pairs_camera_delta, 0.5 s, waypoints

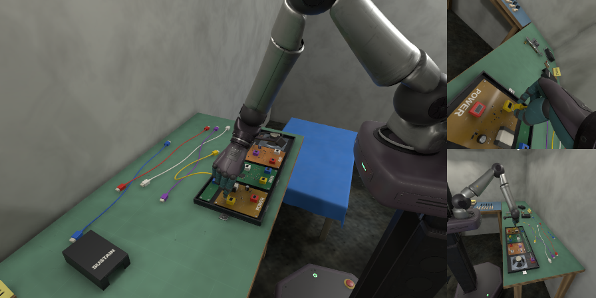R 12 123 753, -20 83 52, -41 42 -81, 4, tips 15 33 125, 16 60 127, 7 45 65, -10 42 59, -21 40 53. Base. Camera 557, 4 -85 -53

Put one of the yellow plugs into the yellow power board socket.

position x=+16 y=-3 z=-9 rotation rx=+4.3 ry=-3.2 rz=+7.3 grip=-4 thumb thumb_x=+2 thumb_y=+10 thumb_z=-3 index index_x=+1 index_y=-9 index_z=-2 middle middle_x=+0 middle_y=+0 middle_z=+0 ring ring_x=+0 ring_y=+0 ring_z=-1 little little_x=+0 little_y=+0 little_z=+0 | base forward=+0 left=+0 turn_left=+0.0
